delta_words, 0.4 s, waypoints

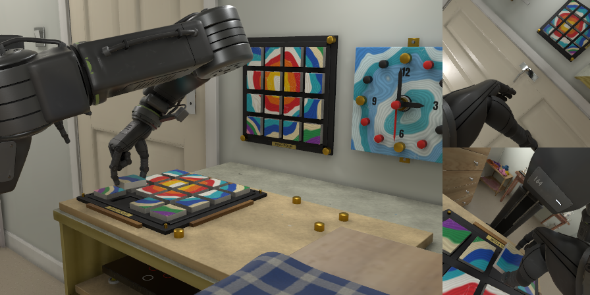R -191 262 937, 0 100 0, -78 0 -63, 30, tips 12 9 105, 12 67 105, 5 38 52, -8 35 47, -18 35 43. L -404 214 1305, 48 71 52, -48 71 -52, 81, tips 13 10 103, 18 -89 104, 3 -90 105, -11 -90 102, -24 -88 86. Base. Camera 344, 0 21 98, 100 1 0

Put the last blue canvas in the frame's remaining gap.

R left 10 down 18 away 8 ccw 8 close 15t500513499i501487498m500500501r500501500l500500500 L right 1 up 1 near 1 tipaway 0 B500500500
